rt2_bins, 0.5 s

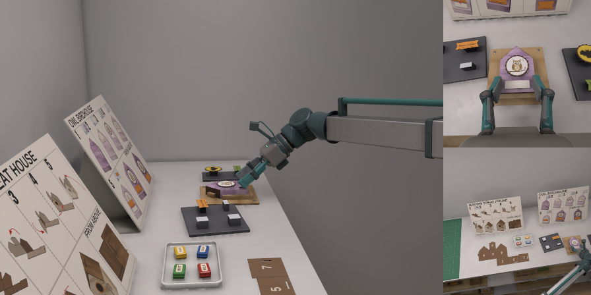R 897 672 49, -1 76 -66, 100 1 0, 58. Camera -326 796 442, 97 -5 -24, -6 -100 0

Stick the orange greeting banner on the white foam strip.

0 128 128 135 128 128 128 157
